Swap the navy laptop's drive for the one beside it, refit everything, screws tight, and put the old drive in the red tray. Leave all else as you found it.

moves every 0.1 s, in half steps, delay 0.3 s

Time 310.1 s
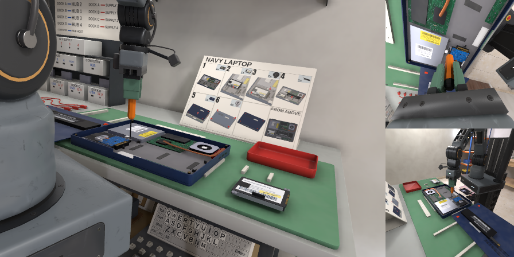C516 R466531414500600500526500403018e455431347

R500506500502426499500
R500506500500470500500
hold
hold
R500498500
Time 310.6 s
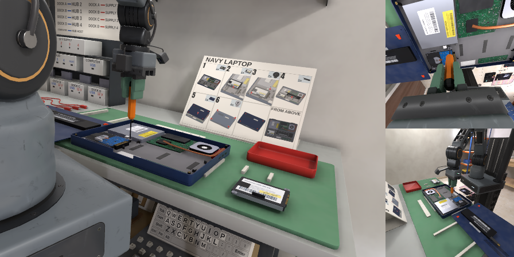C516 R466531414500600500591500458018e455431347

R500494500500508500500
R500492500500550500500
R500496500500594500500
R500498500500618500500
R500500500500622500500
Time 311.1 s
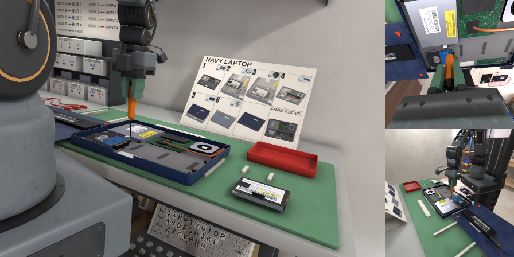C516 R466530414500600500589500454018e454431346

R500500500500622500500
R500500500500622500500
R500500500500624500500
R502500499500624500500
R502500499500622500500
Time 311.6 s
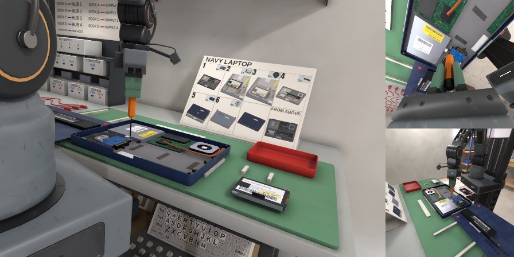C516 R466530414500600500514500401018e454431346

R500500500501622502500
R500500500501624502500
R500500500498624501500
R500500500498624501500
R500500500500622500500
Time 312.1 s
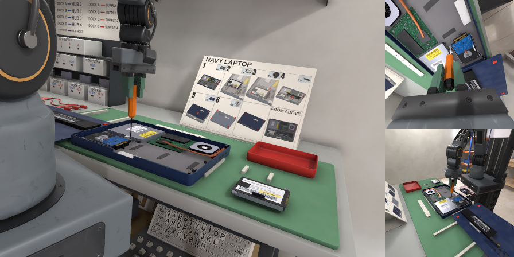C516 R466530414500600500411500454018e454431346

R502498499500622500500
R502498499500624500500
R500500500501624502500
R500500500501622502500
R500500500500622500500
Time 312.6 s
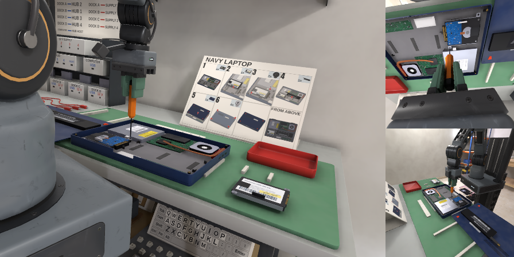C516 R466530414500600500420500560018e455431346

R500500500500624500500
R499500498500624500500
R500500500500622500500
R500500500500622500500
R500500500500624500500
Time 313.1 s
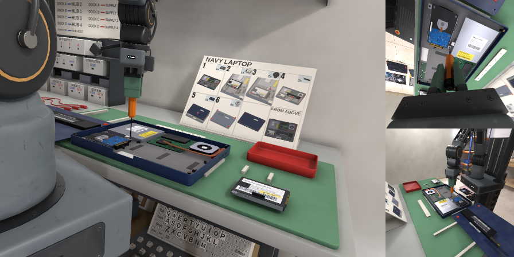C516 R466530414500600500519500598018e454431346

R500498500501624502500
R500500500501614502500
R500504500500574500500
R500508500500520500500
R500508500500454500500
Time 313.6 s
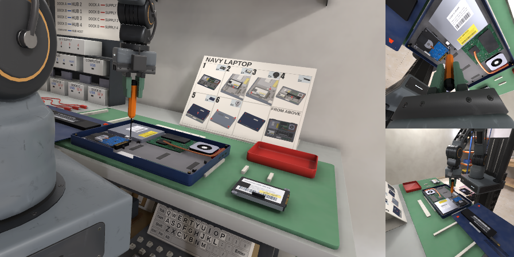C516 R466530414500600500597500526018e455431346

R500504500500406500500
R500504500499382498500
R500504500499376498500
R500506500500374500500
R502504499500374500500
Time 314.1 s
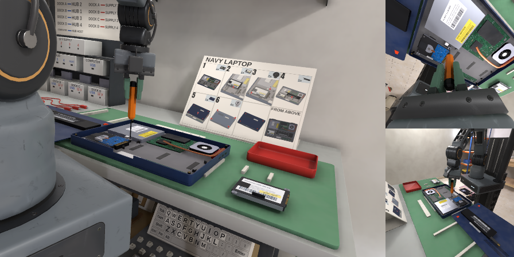C516 R466531414500600500588500547018e455431346

R502506499500376500500
R500506500500376500500
R500506500499374498500
R501506502499374498500
R501506502500374500500
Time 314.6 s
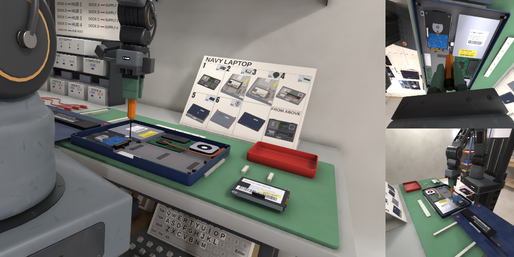C516 R466531414500600500496500600018e455431346

R502504499500376500500
R500504500502376499500
R500506500502374499500
R500506500502374499500
R501506502500376500500
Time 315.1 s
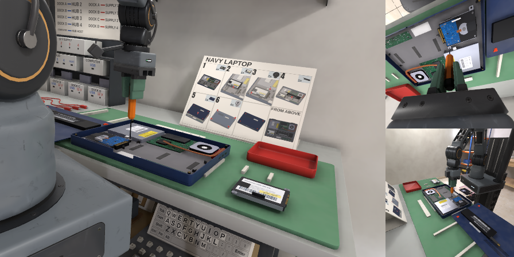C516 R466531414500600500408500540018e455431347

R501506502501374497500
R500504500501374497500
R500504500502376499500
R500506500500376500500
R500506500500374500500
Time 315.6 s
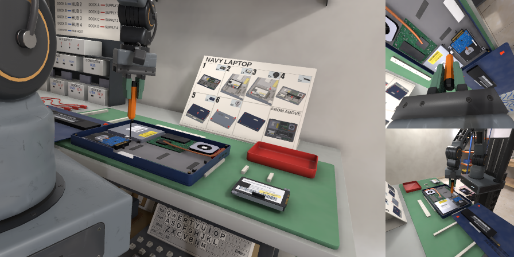C516 R466531414500600500424500435018e455431347

R500506500502374499500
R500504500502374499500
R500504500502376499500
R500504500500376500500
R500504500500384500500
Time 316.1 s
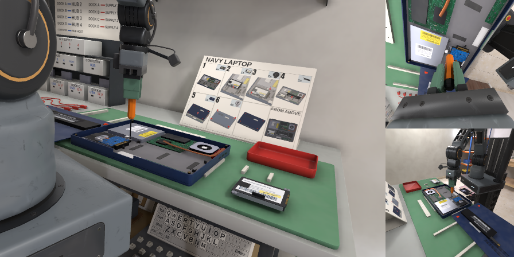C516 R466531414500600500526500403018e455431346

R500506500500424500500
R500506500500468500500
hold
hold
R500498500
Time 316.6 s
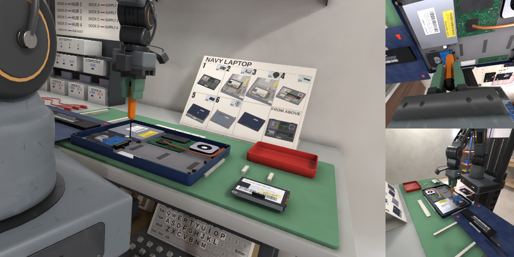C516 R466531414500600500591500459018e455431347

R500494500500508500500
R500492500500550500500
R502496499500594500500
R502498499500618500500
R500500500500622500500
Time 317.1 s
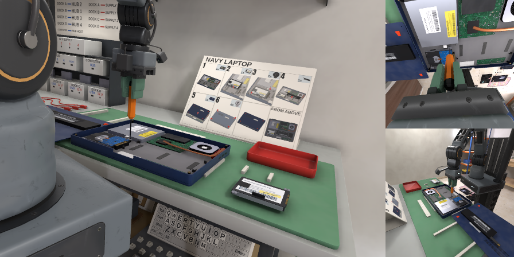C516 R466530414500600500589500454018e454431346

R500500500500622500500
R500500500500622500500
R500500500500624500500
R500500500500624500500
R500500500500624500500
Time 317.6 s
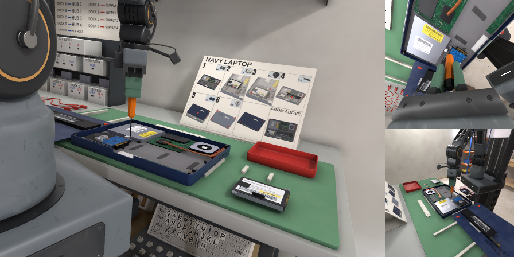C516 R466530414500600500503500400018e454431346

R501500502501622502500
R500500500501622502500
R500500500498624501500
R500500500498624501500
R500500500500622500500
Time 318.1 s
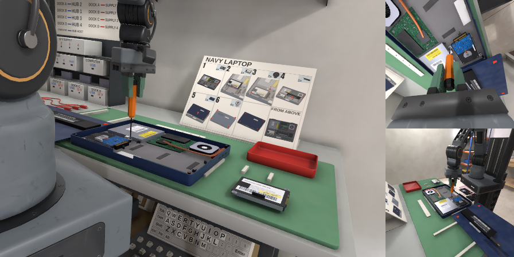C516 R466530414500600500411500454018e454431346

R502500499500622500500
R502498499500624500500
R500500500500624500500
R500500500500624500500
R499500498501622502500
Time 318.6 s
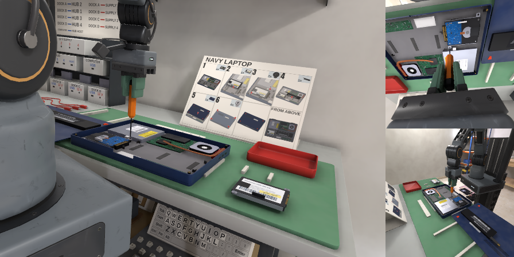C516 R466530414500600500420500560018e455431346

R500500500501622502500
R500500500500624500500
R500500500500624500500
R500498500500622500500
R500498500500622500500
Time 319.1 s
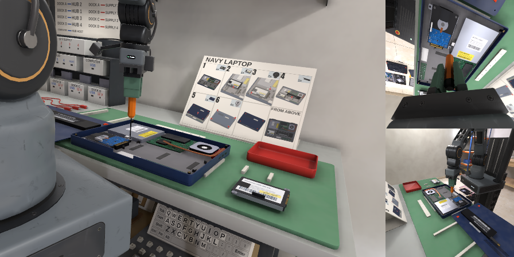C516 R466530414500600500519500598018e455431346

R500500500500624500500
R500502500500616500500
R500504500500574500500
R500508500500520500500
R500506500500454500500
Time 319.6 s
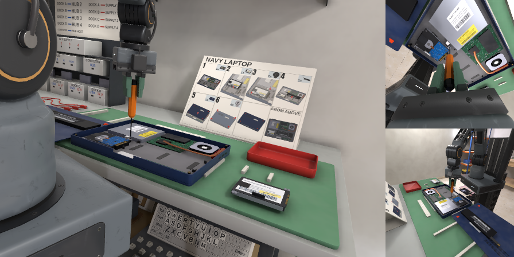C516 R466530414500600500597500526018e454431346

R500504500500404500500
R500504500500382500500
R500504500500378500500
R500506500500376500500
R502504499500374500500
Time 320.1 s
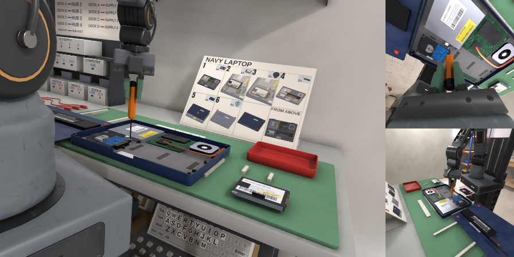C516 R466531414500600500588500548018e455431346

R502504499500376500500
R500506500500376500500
R500506500499376498500
R500506500499374498500
R500506500500376500500
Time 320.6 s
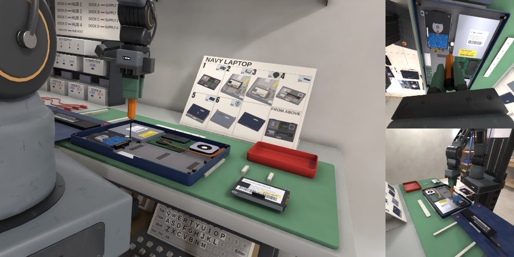C516 R466531414500600500496500600018e455431346

R502504499500376500500
R500504500500376500500
R500506500501376497500
R500506500501376497500
R501506502500374500500
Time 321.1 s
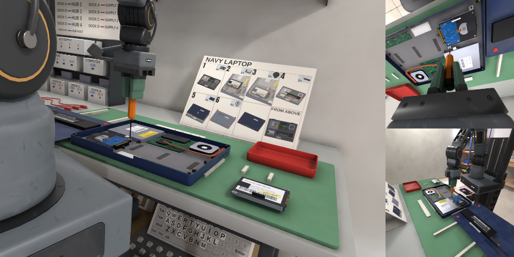C516 R466531414500600500408500540018e455431346

R501506502500374500500
R500504500500376500500
R500504500502376499500
R500506500502376499500
R500506500502376499500
